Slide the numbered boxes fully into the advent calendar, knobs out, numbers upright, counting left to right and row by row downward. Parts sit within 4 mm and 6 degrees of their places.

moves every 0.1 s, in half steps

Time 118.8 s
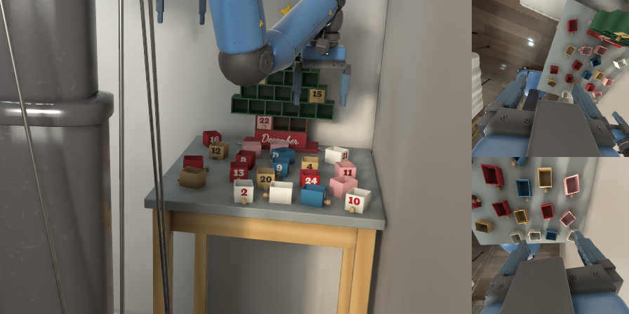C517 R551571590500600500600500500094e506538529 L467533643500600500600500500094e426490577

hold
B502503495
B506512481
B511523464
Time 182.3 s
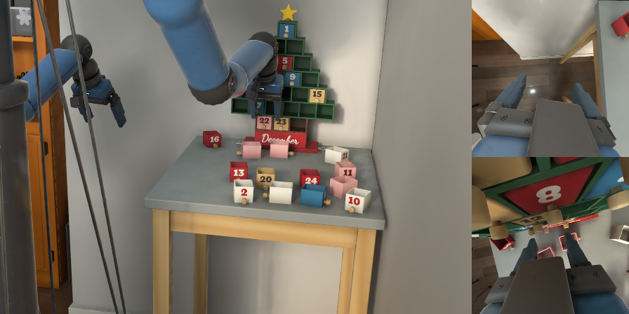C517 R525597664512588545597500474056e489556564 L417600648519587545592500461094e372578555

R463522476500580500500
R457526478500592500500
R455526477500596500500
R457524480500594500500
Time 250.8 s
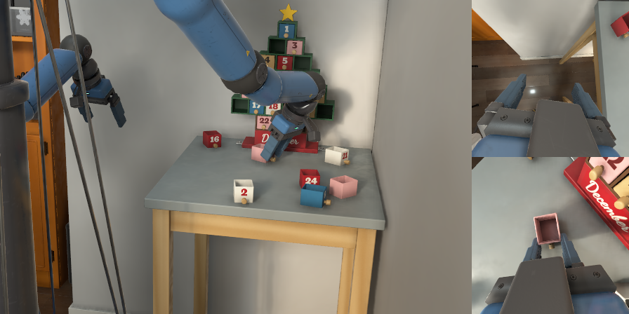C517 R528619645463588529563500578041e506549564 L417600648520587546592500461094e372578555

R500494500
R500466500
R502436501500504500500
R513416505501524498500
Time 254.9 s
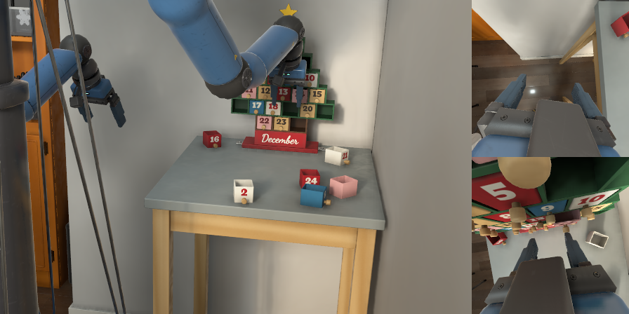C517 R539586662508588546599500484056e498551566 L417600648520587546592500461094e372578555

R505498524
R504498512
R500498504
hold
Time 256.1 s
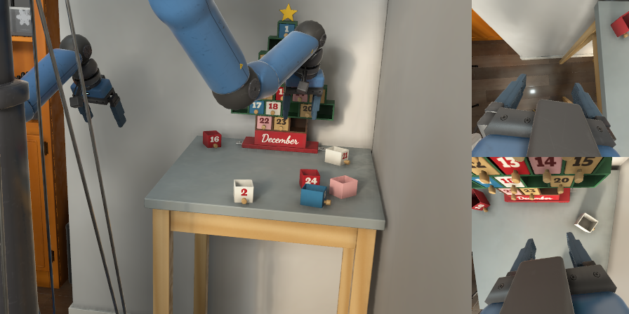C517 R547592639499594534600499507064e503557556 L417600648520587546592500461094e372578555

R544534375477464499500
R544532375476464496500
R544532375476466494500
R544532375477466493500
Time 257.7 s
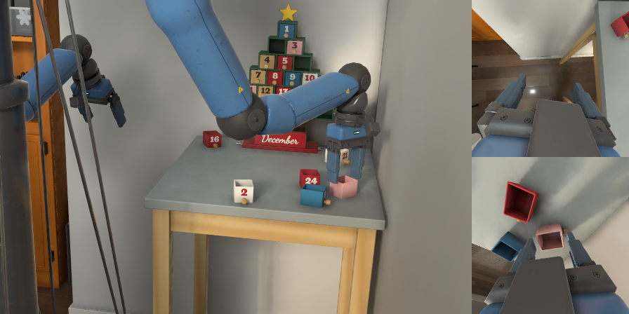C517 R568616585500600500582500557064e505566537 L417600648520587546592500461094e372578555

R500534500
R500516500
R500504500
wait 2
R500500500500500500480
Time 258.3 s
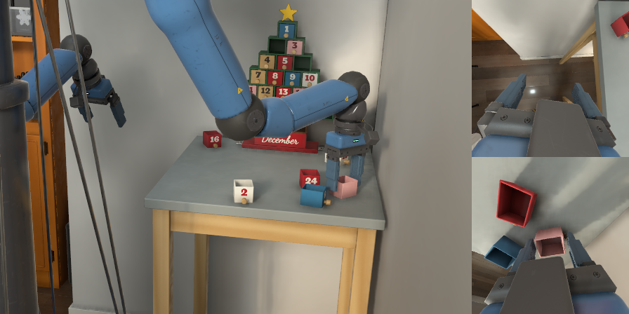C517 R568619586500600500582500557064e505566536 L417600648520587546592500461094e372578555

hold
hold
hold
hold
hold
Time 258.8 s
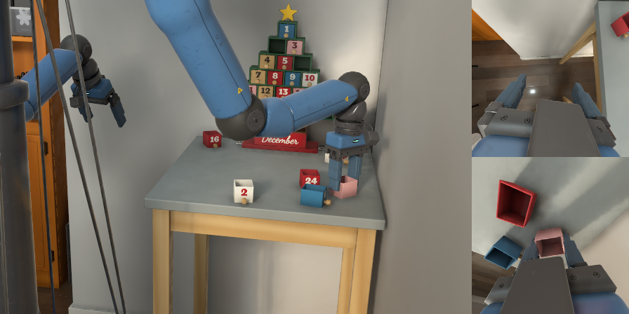C517 R568619586500600500582500557048e505566536 L417600648520587546592500461094e372578555

R500482500
R500452500
R490436509500506500500
R474440526499518502500
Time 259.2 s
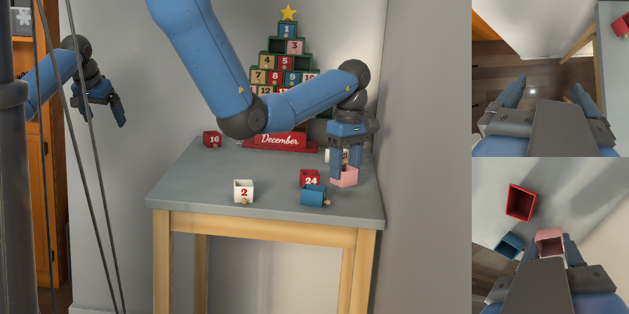C517 R567610586501600500583499555048e505566537 L417600648520587546592500461094e372578555

R453458550499534502500
R432480574500548500500
R420496588500556500500
R415500590500560500500
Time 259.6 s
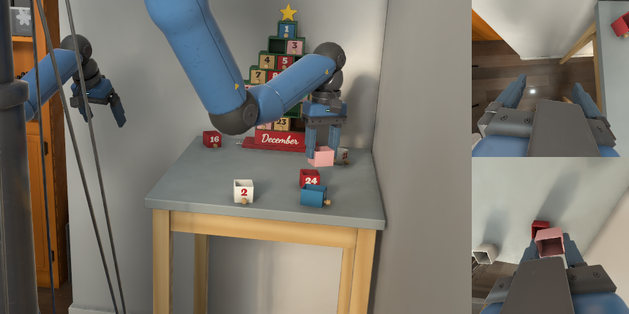C517 R553605601500600500597500524048e500565544 L417600648520587546592500461094e372578555

R421504584502558501500
R433512572502550501500
R453530550502536501500
R476552527502518501500
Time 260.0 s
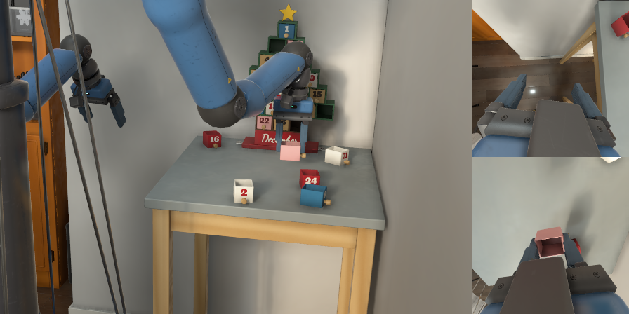C517 R538608616501600500599499487048e495564550 L417600648520587546592500461094e372578555

R490558509
R497546501500502500500
R501528498
R501510498
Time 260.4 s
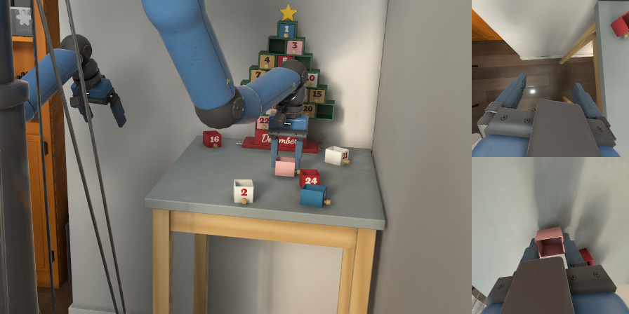C517 R537618618500600500599500484048e494564550 L417600648520587546592500461094e372578555

hold
hold
R500500500500500500516
hold
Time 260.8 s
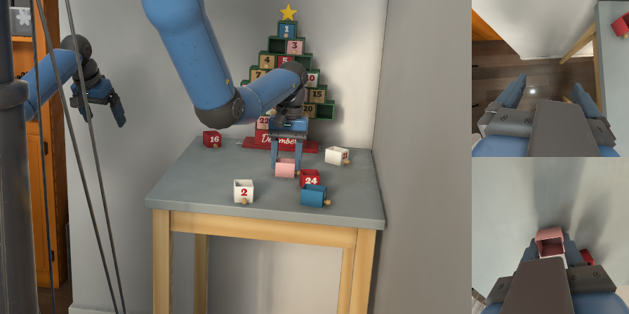C517 R536619618500600500599500484048e494564550 L417600648520587546592500461094e372578555

hold
hold
hold
hold
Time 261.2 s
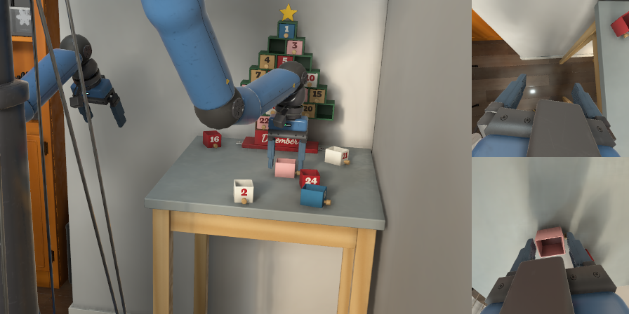C517 R536619618500600500599500484064e494564550 L417600648520587546592500461094e372578555

R500484500
R502458501
R502446501502492501500
R504452500506482500500
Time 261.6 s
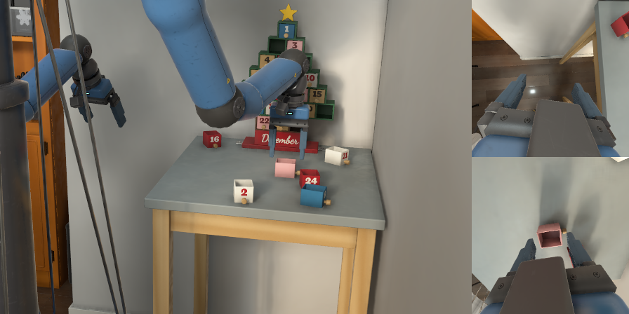C517 R537610618500600501599500489064e494564550 L417600648520587546592500461094e372578555

R509470499513462501500
R514488502519438501500
R516496502524420504500
R517500501527412509500
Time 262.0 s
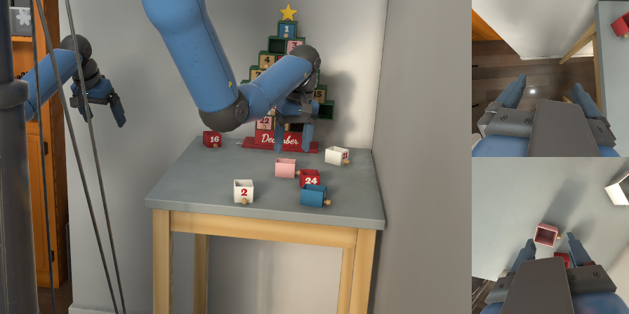C517 R540607618493599515592501538064e496565547 L417600648520587546592500461094e372578555

R516500498525408513500
R514500497524408516500
R512498496519410521500
R512498492515416521500
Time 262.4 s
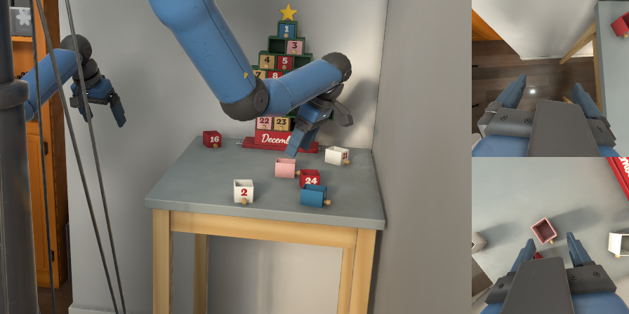C517 R543607617466593517546501589064e506560549 L417600648520587546592500461094e372578555

R510500491511432520500
R507504494505452513500
R504502495501472507500
R501500498501488503500
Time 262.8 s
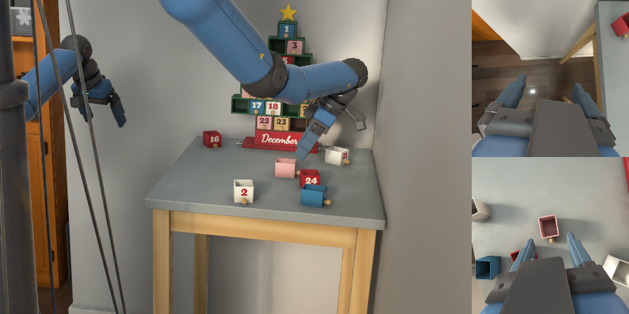C517 R545608616453588507516500599064e515549556 L417600648520587546592500461094e372578555

hold
R498500499
hold
R496518500
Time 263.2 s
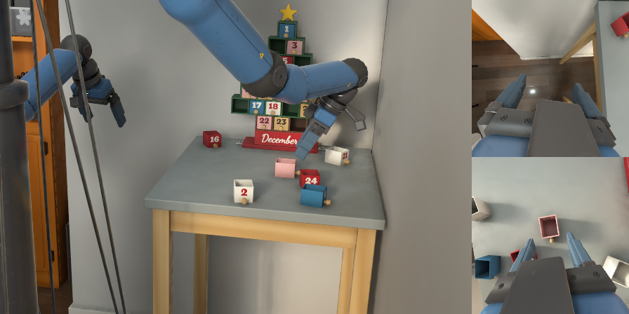C517 R544608616453588507515500599064e516549556 L417600648520587546592500461094e372578555

R491548501
R489558500500502500500
R493544501
R496524500
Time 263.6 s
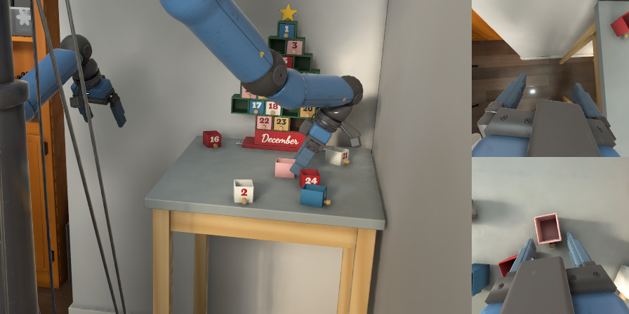C517 R542619616453588507516500599064e515548556 L417600648520587546592500461094e372578555

R498508499
hold
hold
R500500500500500500470
hold
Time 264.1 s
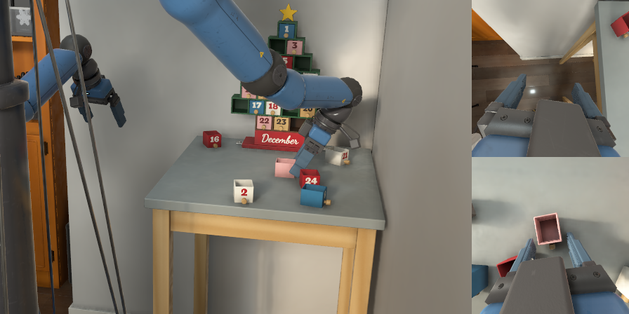C517 R542620616453588508516500599064e515548557 L417600648520587546592500461094e372578555

hold
hold
hold
hold
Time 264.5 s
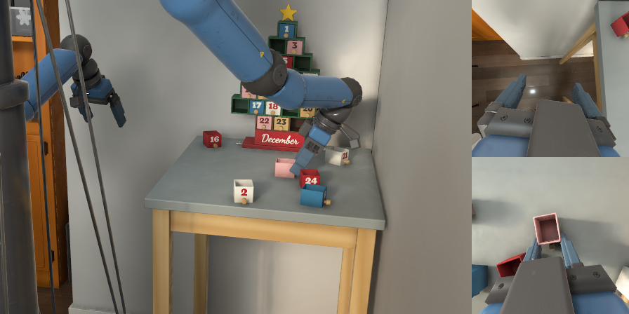C517 R542620616453588508516500599041e515548557 L417600648520587546592500461094e372578555

R500484500
R500456500
R500436506500508500500
R497432518500524500500
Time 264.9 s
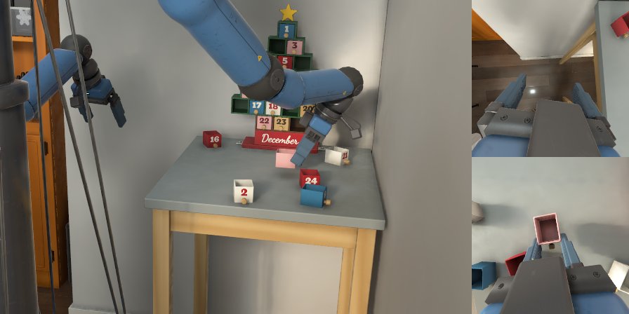C517 R542611617454588509519500598040e514551555 L417600648520587546592500461094e372578555

R493444536500544500500
R492460555500568500500
R493472569500586500500
R495474574500594500500
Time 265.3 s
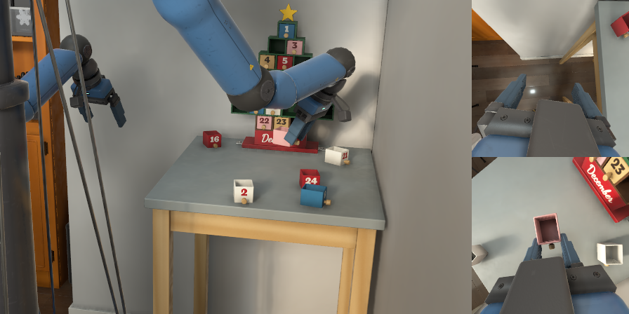C517 R541602628464589529563500578040e508556552 L417600648520587546592500461094e372578555

R497474575502596501500
R496474572502596501500
R497476568500592500500
R502476568500584500500
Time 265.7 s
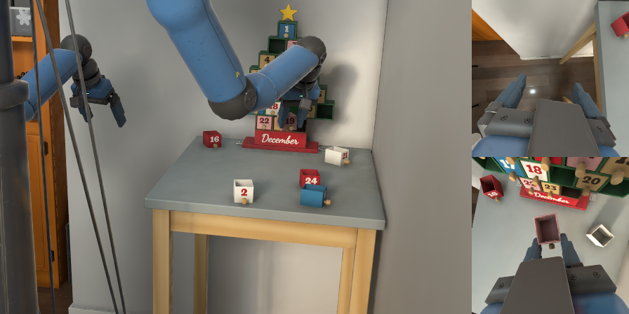C517 R540596644493589546599500517040e499560553 L417600648520587546592500461094e372578555

R503482564502564501500
R504490554502536501500
R505496535500514500500
R503498514500504500500
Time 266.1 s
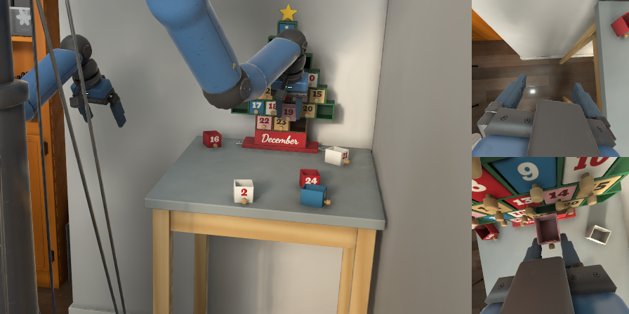C517 R540593656507588546599500485040e497556561 L417600648520587546592500461094e372578555

hold
hold
hold
hold
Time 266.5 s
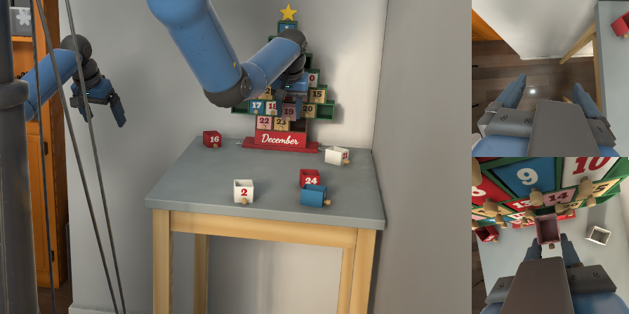C517 R540593656508588546599500484040e497556561 L417600648520587546592500461094e372578555

R501500507
R504502517
R506500526
R506500533
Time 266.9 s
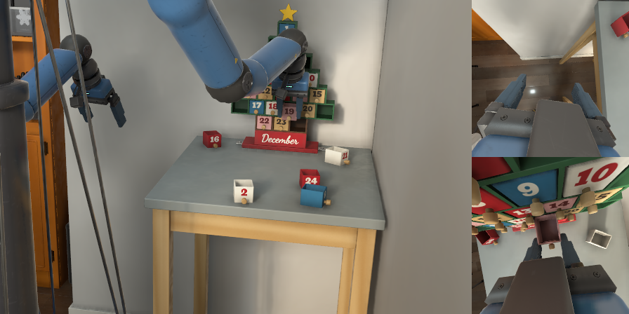C517 R541594660507588546599500484040e498553564 L417600648520587546592500461094e372578555

R506498537
R506498537
R503498523
hold
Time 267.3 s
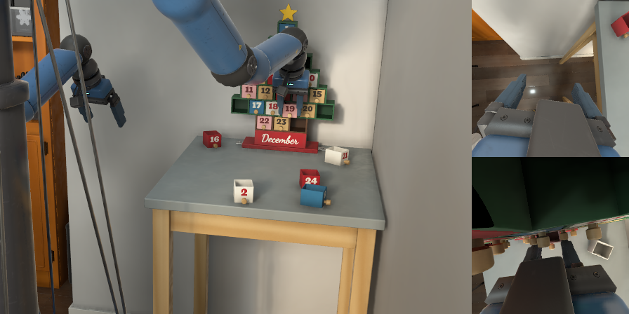C517 R542594667507588546599500484040e500546570 L417600648520587546592500461094e372578555

hold
hold
hold
hold
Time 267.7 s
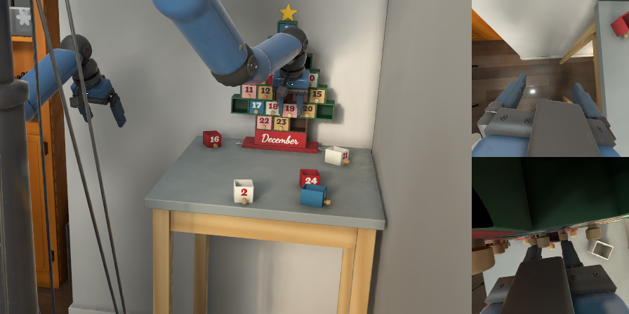C517 R542594667507588546599500484040e500546569 L417600648520587546592500461094e372578555

R500502500
hold
R500500500
hold
hold
R500500500500500500516
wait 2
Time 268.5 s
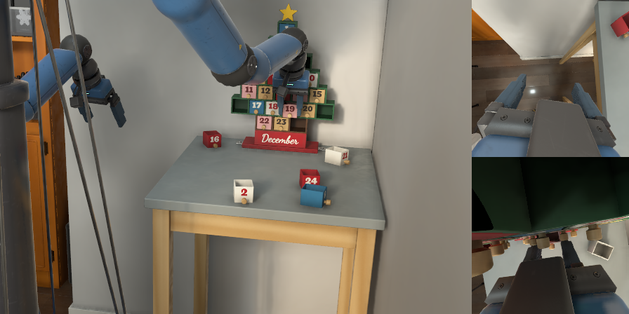C517 R542594667507588546599500484040e500546569 L417600648520587546592500461094e372578555

hold
hold
hold
R498500488
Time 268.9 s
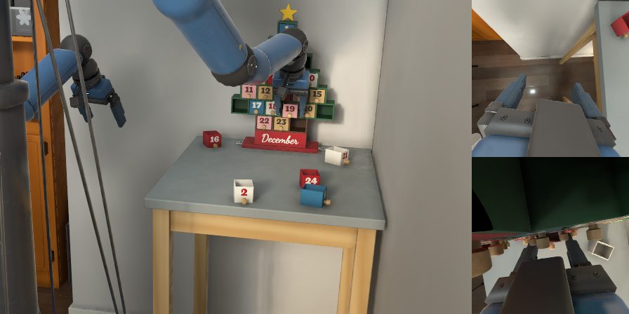C517 R542594667507588546599500484056e500546569 L417600648520587546592500461094e372578555

R494504467
R480510459
R461512469
R455512488
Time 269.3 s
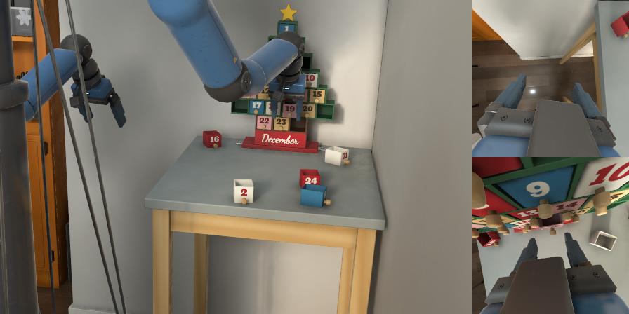C517 R538596660507588546599500484056e496555563 L417600648520587546592500461094e372578555

R465508505
R483504521
R498502530
R504500528
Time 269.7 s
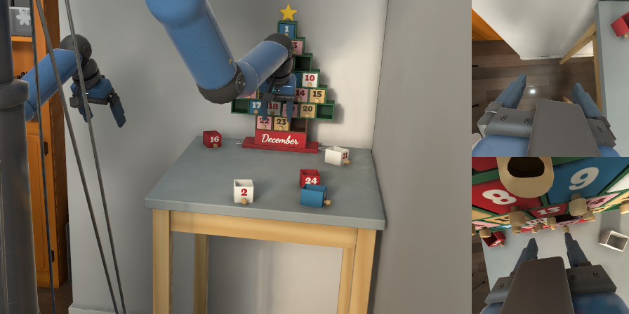C517 R533597664507588546599500484056e495554565 L417600648520587546592500461094e372578555

R503498519
R501498509
R500498504
hold
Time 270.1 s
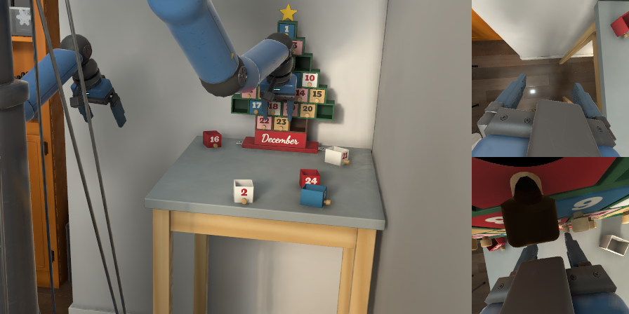C517 R534597666507588546599500484056e495551567 L417600648520587546592500461094e372578555

hold
hold
R502498470
R503500436503496499500
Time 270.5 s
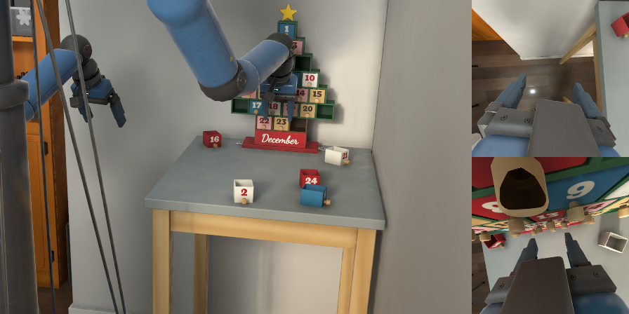C517 R534597662507588546599500485056e495553565 L417600648520587546592500461094e372578555

R512508405503494499500
R520512385503492499500
R523518377504490502500
R525520378504492502500
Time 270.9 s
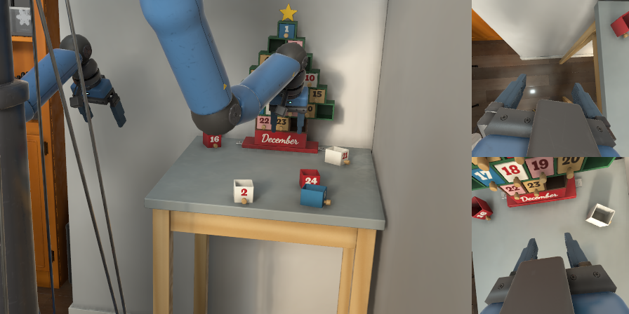C517 R539600637505587549600500491056e493567546 L417600648520587546592500461094e372578555

R525520378503492499500
R522518379503490499500
R522518379502490501500
R524518380502492501500
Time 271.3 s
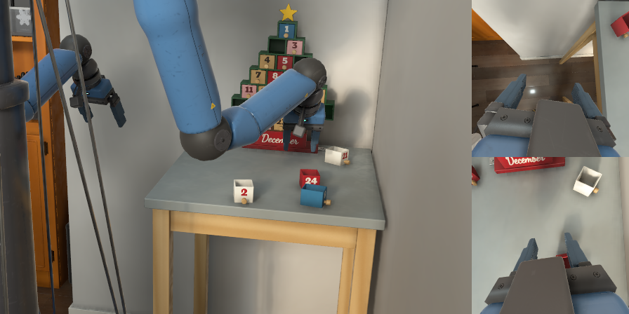C517 R544604611501586551600500497056e489574529 L417600648520587546592500461094e372578555

R525518385503492499500
R521518394503492499500
R515516422502494501500
R510514450
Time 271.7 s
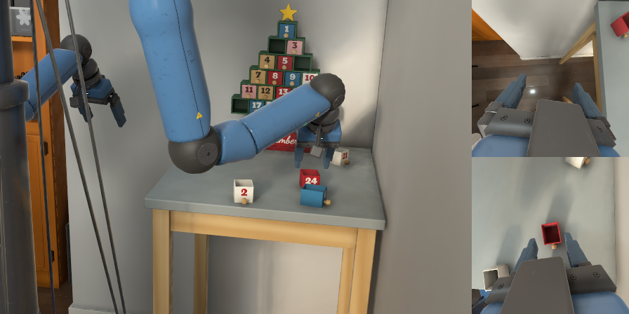C517 R549608590499585553600500502056e484577518 L417600648520587546592500461094e372578555

R504510476
hold
hold
R502498501
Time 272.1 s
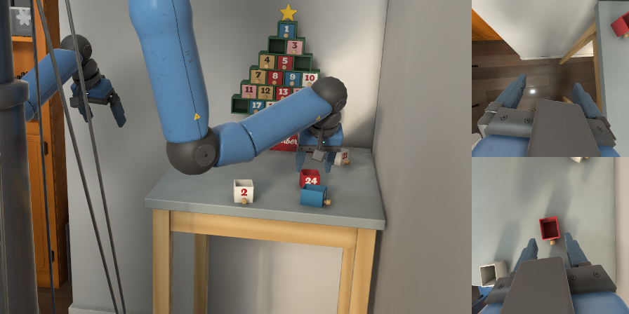C517 R549609589499585553600500502056e483578517 L417600648520587546592500461094e372578555

R502504501
R500530504
R501556509
R501552509
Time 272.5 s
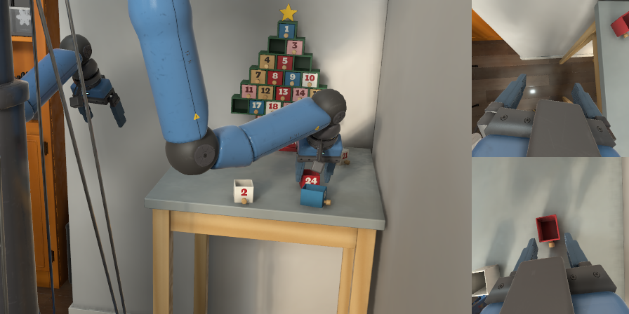C517 R550617590499585553600500502056e483578517 L417600648520587546592500461094e372578555

R500534506
R498516504
hold
hold
hold
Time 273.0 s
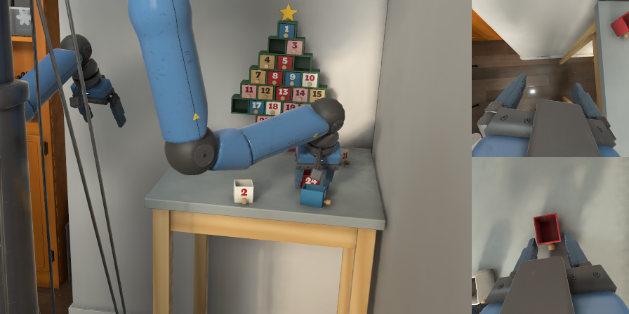C517 R549620591499585553600500502056e483578517 L417600648520587546592500461094e372578555

R500500500
R500500500500500500478
hold
hold
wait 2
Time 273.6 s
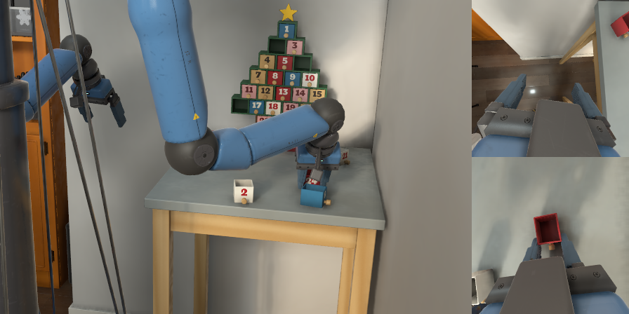C517 R549620591499585553600500502041e483578517 L417600648520587546592500461094e372578555

hold
R500494500
R500468500
R500442504
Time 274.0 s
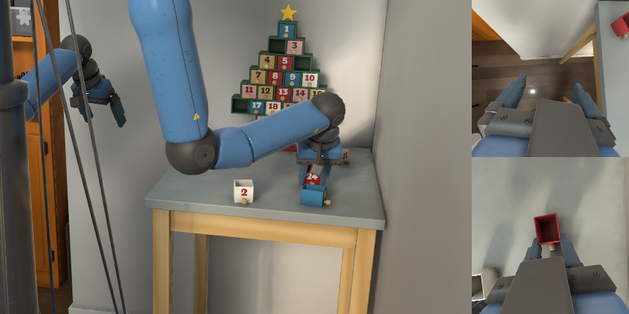C517 R550615591499585553600500502040e483578517 L417600648520587546592500461094e372578555

R498436525500502500500
R496446550500504500500
R496468583500508500500
R497488611500510500500
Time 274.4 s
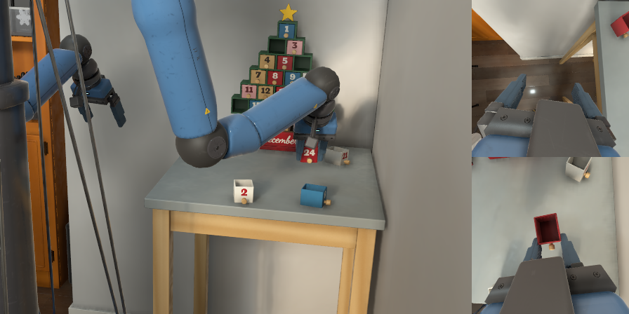C517 R548606605502585553600500498040e487576523 L417600648520587546592500461094e372578555

R496496624500510500500
R495496626502510501500
R493496625502512501500
R494496623500512500500
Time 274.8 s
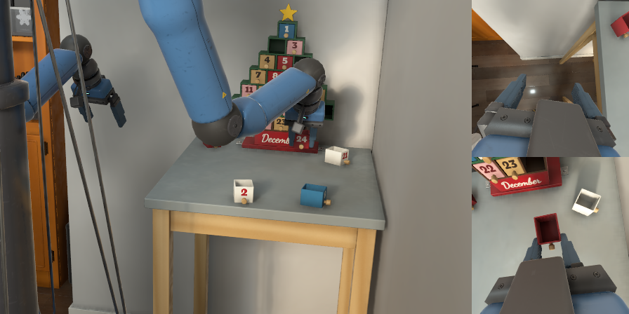C517 R547605633505585552599500489040e494570538 L417600648520587546592500461094e372578555

R497496616501510498500
R499498601501508498500
R502498579
R505498554502502501500
